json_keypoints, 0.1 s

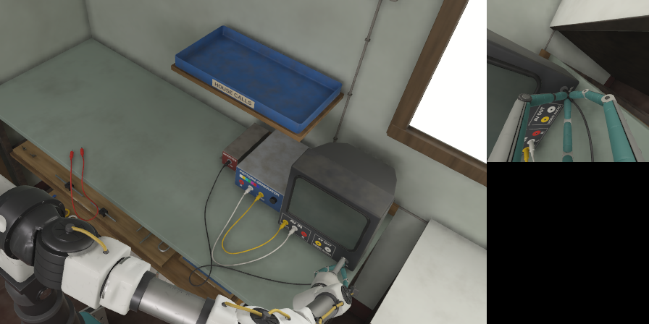R 620 -613 43, 85 0 -53, -53 0 -85, 6, tips 0 -9 198, 9 5 198, -8 4 198. Base. Camera -183 -690 1283, 58 34 -74, 57 -81 8
{"arm": {"points": [518.4, -613.3, 106.5, 626.9, -613.2, 53.6, 613.2, -613.3, 31.8], "thumb": [0.0, -8.5, 197.7], "index": [8.5, 5.5, 198.3], "middle": [-8.2, 4.0, 197.9]}, "base": [0.0, 0.0, 0.000]}

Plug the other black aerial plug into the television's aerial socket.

{"arm": {"points": [521.2, -612.7, 107.0, 628.3, -612.4, 51.9, 617.7, -612.5, 34.9], "thumb": [0.0, -8.4, 197.7], "index": [5.1, 3.0, 197.3], "middle": [-4.2, 2.2, 196.8]}, "base": [0.0, 0.1, 0.000]}
